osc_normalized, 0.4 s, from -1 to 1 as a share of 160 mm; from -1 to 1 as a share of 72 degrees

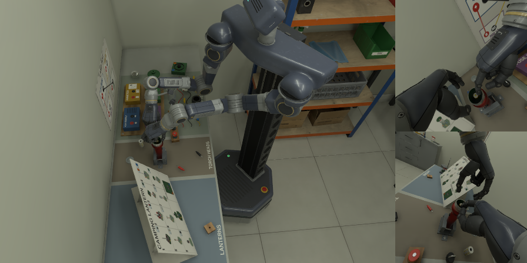R 441 -251 159, 2 26 -96, 75 63 19, 0, tips 33 78 95, 29 110 121, 6 40 64, -10 37 59, -22 37 55. L 501 -175 211, 3 -2 -100, -79 61 -4, 50, tips 15 -14 124, 24 -79 125, 6 -80 126, -10 -40 66, -21 -39 59. Base. Camera 871 578 1379, -38 -45 -81, -77 64 0

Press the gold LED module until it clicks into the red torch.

[0.007, 0.012, -0.002, 0.000, 0.000, 0.000, 1.00, 0.000, 0.000, 0.000, 0.000, 0.000, 0.000, 0.000, 0.000, 0.000, 0.000, 0.000, 0.000, 0.000, 0.000, 0.000, 0.000, 0.000, 0.000, 0.000, 0.000, 0.000, -0.05, 0.000, 0.000, 0.000, 0.000, 0.000, 0.000, 0.000, 0.000, 0.000, 0.000, 0.000, 0.000, 0.000, 0.000, 0.000, 0.000, 0.000, 0.000]
